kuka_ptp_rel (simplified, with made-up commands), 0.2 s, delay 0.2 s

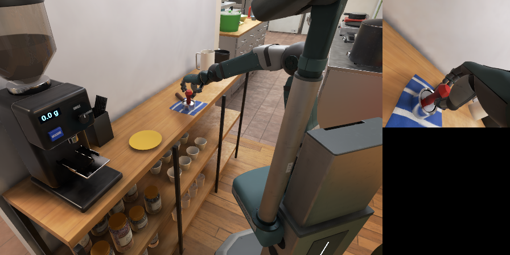R joints -23 7 111 4 -9, 596 243 64, 38 6 -92, 80 49 35, 42, tips 15 17 125, 21 75 126, 4 74 125. Torso joints 490. Camera -408 518 554, 80 -23 -56, -28 -96 0

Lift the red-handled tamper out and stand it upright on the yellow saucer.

GRIP(32.0)
SET_thumb({thumb_x 0.0, thumb_y 13.9, thumb_z 0.0})
SET_index({index_x 0.0, index_y -12.1, index_z 0.0})
SET_middle({middle_x 0.0, middle_y -12.0, middle_z 0.0})
